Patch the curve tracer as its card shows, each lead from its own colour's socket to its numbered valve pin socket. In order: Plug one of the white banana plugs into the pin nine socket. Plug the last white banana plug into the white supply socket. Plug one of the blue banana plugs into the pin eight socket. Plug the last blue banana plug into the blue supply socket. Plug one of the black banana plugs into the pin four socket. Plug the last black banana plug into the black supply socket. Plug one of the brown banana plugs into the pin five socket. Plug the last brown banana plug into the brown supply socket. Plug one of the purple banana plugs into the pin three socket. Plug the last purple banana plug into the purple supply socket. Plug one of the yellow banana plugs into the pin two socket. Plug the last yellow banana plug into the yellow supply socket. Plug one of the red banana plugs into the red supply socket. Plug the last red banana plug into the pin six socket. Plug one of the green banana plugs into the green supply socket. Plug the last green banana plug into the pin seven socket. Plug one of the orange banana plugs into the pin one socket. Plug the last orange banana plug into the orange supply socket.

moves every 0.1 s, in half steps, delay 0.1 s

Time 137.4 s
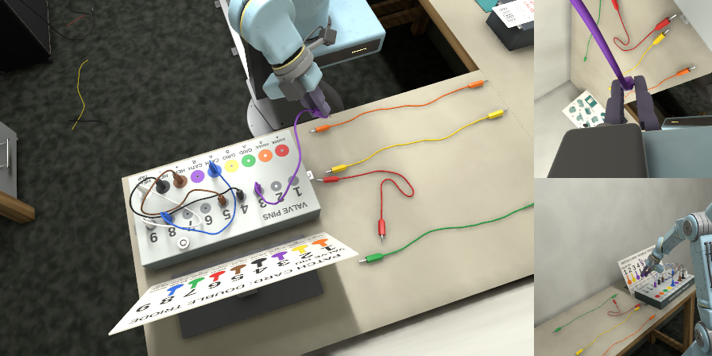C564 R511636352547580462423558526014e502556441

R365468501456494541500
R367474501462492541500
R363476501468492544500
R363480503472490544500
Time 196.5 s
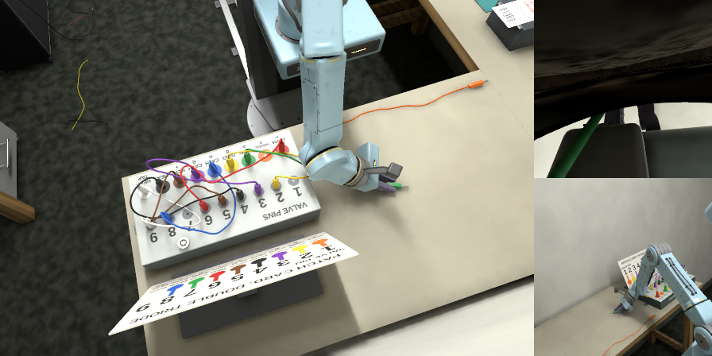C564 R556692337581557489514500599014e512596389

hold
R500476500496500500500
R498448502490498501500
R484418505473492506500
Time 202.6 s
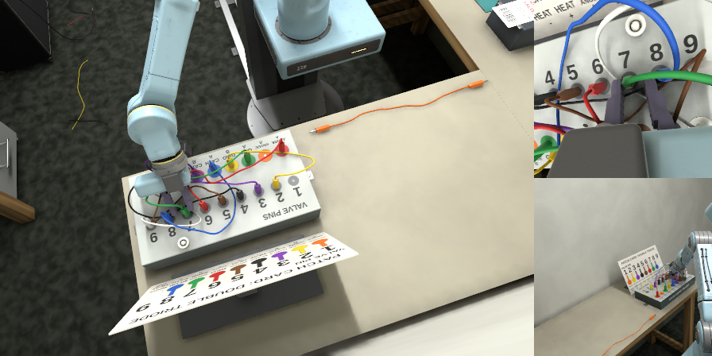C564 R444674320516581443404500473024e468588409

R499478510
R498454524
R495422540498500504500
R488398547497498508500
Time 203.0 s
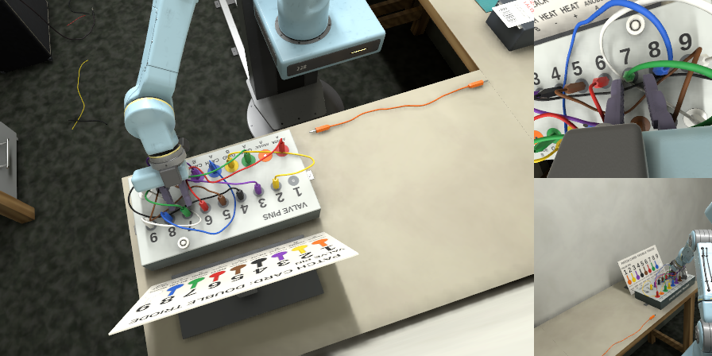C564 R443669323515581443404500474024e469584412

R486382549499494516500
R490380547500490520500
R520392550506486523500
R550412554512484523500
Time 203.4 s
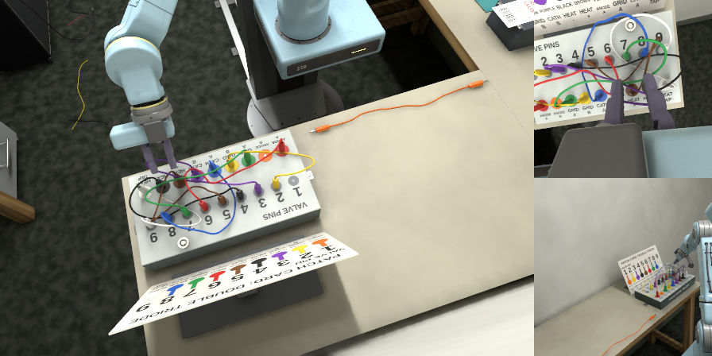C564 R441645333509581442405489470024e477570425

R588450556520480524500
R612490556528474522500
R626508555532472527500
R626514557532470531500
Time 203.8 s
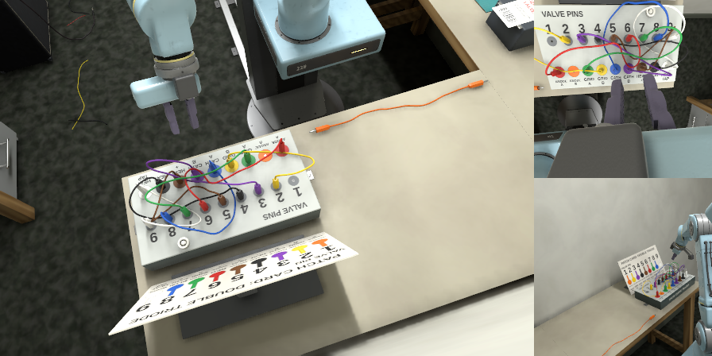C564 R458633346502589455414479454024e493560436

R626514557529468537500
R624516555527468542500
R624520555524466548500
R616528554524464550500
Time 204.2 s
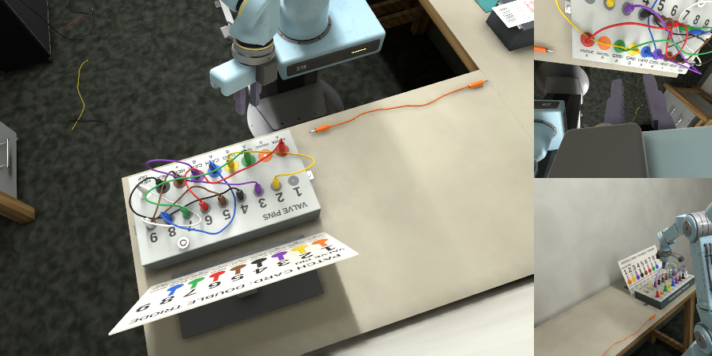C564 R485635358485595473434470431024e508555445

R608544557526462554500
R595560558527460558500
R576574556529458561500
R560582553529458563500
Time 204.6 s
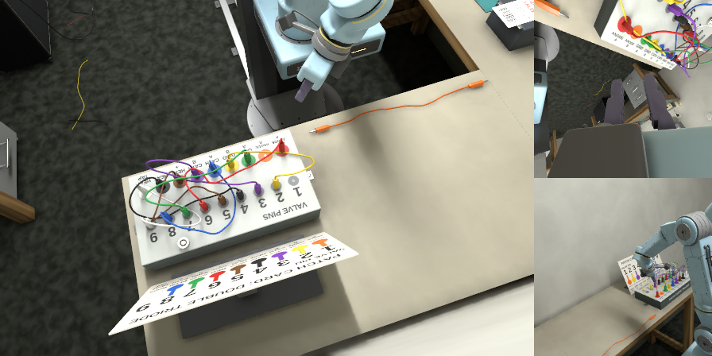C564 R508644370454587481470465411024e518555446

R548586550527458562500
R543586544525456558500
R535594535528460551500
R526598528529470541500
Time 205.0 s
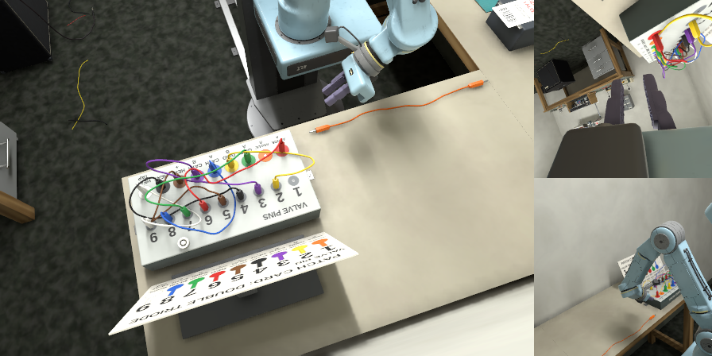C564 R519663381426563477514481403024e536563432

R509582515520484524500
R498562506509494511500
R494532499
hold
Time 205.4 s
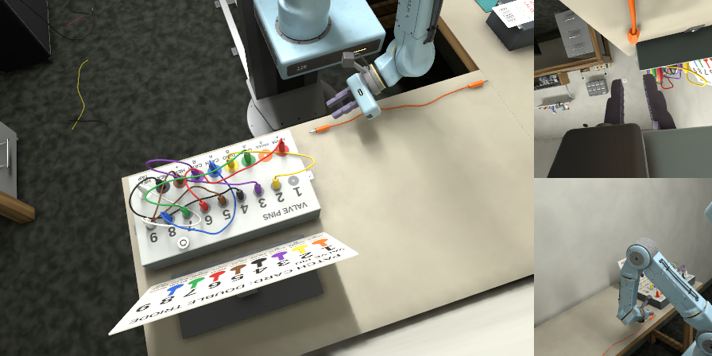C564 R522681385417550474530500405024e552577418

R500500500
hold
R498502498
R489512489
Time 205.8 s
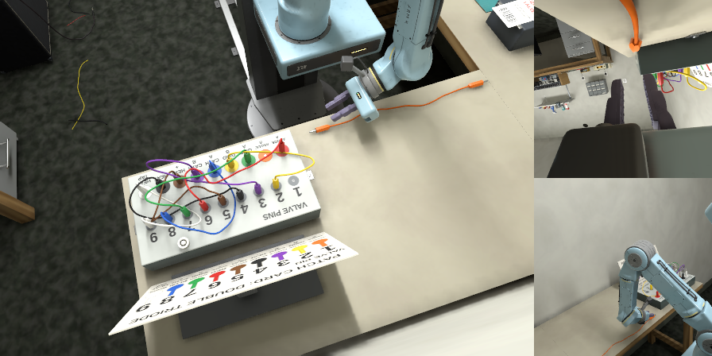C564 R522682385417550474530500405024e552578417

R480524480500502500500
R478534480
R481540484
R489536491
